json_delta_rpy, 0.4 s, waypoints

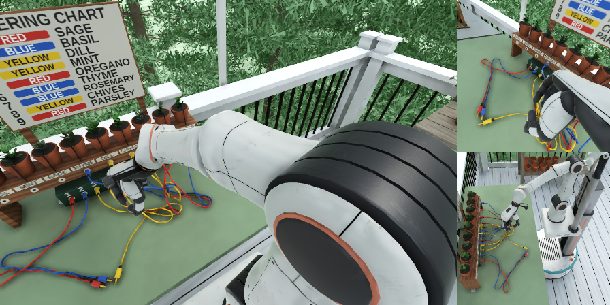R 466 177 156, -17 24 -95, 94 34 -8, 10, tips 24 44 154, 25 89 157, 9 62 105, -14 57 94, -30 55 84. Base. Head -33 44. Camera 9 112 721, 61 -39 -69, -54 -84 0

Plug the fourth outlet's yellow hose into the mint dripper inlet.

{"arm": {"position": {"x": -39.7, "y": 49.0, "z": -56.6}, "rotation": {"roll": 6.4, "pitch": -0.2, "yaw": 24.7}, "thumb": {"thumb_x": -0.2, "thumb_y": 0.4, "thumb_z": -0.2}, "index": {"index_x": -0.5, "index_y": -0.3, "index_z": -0.2}, "middle": {"middle_x": 0.0, "middle_y": 0.1, "middle_z": -0.4}, "ring": {"ring_x": -0.1, "ring_y": 0.0, "ring_z": -0.2}, "little": {"little_x": 0.4, "little_y": 0.0, "little_z": -0.1}}}
